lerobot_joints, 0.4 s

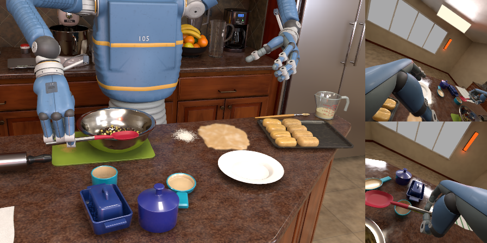R joints 106 40 51 66 100 33 -147, 915 -418 1060, 1 12 -99, 100 -7 0, 0, tips 30 55 175, 34 90 178, 11 70 104, -18 57 128. L joints 151 51 -5 105 64 -32 -68, 697 374 1242, 15 -86 -49, -99 -14 -4, 154, tips 26 17 196, 37 -167 198, 7 -168 200, -22 -169 194. Torso joints 394. Camera 2063 -459 1643, -86 31 -40, 31 95 6
{"right_j1.pos": 105.8, "right_j2.pos": 40.1, "right_j3.pos": 51.4, "right_j4.pos": 65.9, "right_j5.pos": 100.0, "right_j6.pos": 33.4, "right_j7.pos": -147.3, "right_grip.pos": 0, "right_thumb_x.pos": 29.6, "right_thumb_y.pos": 55.2, "right_thumb_z.pos": 175.5, "right_index_x.pos": 34.1, "right_index_y.pos": 90.2, "right_index_z.pos": 178.5, "right_middle_x.pos": 10.8, "right_middle_y.pos": 69.6, "right_middle_z.pos": 104.1, "right_ring_x.pos": -17.8, "right_ring_y.pos": 56.8, "right_ring_z.pos": 127.7, "left_j1.pos": 151.3, "left_j2.pos": 51.1, "left_j3.pos": -5.2, "left_j4.pos": 105.2, "left_j5.pos": 63.5, "left_j6.pos": -31.7, "left_j7.pos": -68.4, "left_grip.pos": 100, "left_thumb_x.pos": 26.5, "left_thumb_y.pos": 17.3, "left_thumb_z.pos": 196.4, "left_index_x.pos": 37.1, "left_index_y.pos": -167.1, "left_index_z.pos": 198.5, "left_middle_x.pos": 7.0, "left_middle_y.pos": -167.7, "left_middle_z.pos": 199.6, "left_ring_x.pos": -22.1, "left_ring_y.pos": -168.6, "left_ring_z.pos": 193.7, "t1.pos": 394.2}

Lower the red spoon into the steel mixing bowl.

{"right_j1.pos": 106.5, "right_j2.pos": 40.2, "right_j3.pos": 52.2, "right_j4.pos": 65.6, "right_j5.pos": 100.9, "right_j6.pos": 35.0, "right_j7.pos": -148.5, "right_grip.pos": 0, "right_thumb_x.pos": 31.8, "right_thumb_y.pos": 69.9, "right_thumb_z.pos": 169.5, "right_index_x.pos": 36.1, "right_index_y.pos": 75.8, "right_index_z.pos": 171.2, "right_middle_x.pos": 10.8, "right_middle_y.pos": 69.6, "right_middle_z.pos": 104.0, "right_ring_x.pos": -17.8, "right_ring_y.pos": 56.7, "right_ring_z.pos": 127.7, "left_j1.pos": 151.4, "left_j2.pos": 51.1, "left_j3.pos": -5.2, "left_j4.pos": 105.3, "left_j5.pos": 63.6, "left_j6.pos": -31.6, "left_j7.pos": -68.5, "left_grip.pos": 100, "left_thumb_x.pos": 26.4, "left_thumb_y.pos": 17.3, "left_thumb_z.pos": 196.4, "left_index_x.pos": 37.1, "left_index_y.pos": -167.0, "left_index_z.pos": 198.5, "left_middle_x.pos": 7.0, "left_middle_y.pos": -167.6, "left_middle_z.pos": 199.6, "left_ring_x.pos": -22.1, "left_ring_y.pos": -168.6, "left_ring_z.pos": 193.7, "t1.pos": 394.2}
